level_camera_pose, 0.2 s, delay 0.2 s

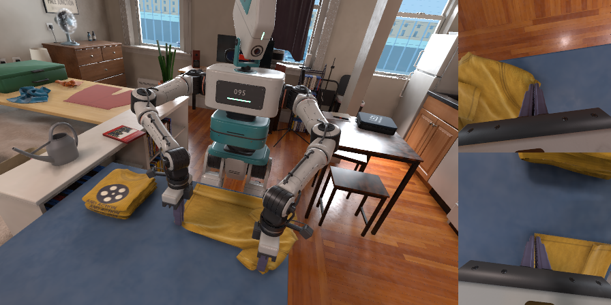R -122 627 561, 0 100 0, 25 0 97, 4. L 153 627 408, 0 100 0, -24 0 -97, 2. Base. Camera 1442, 4 51 86, 100 -9 0
R470657390500600500525500597004 L538657352500600500476500403002 B500500500

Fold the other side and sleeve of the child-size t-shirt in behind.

R470656391499600499525501597001 L538653353500600499475499403000
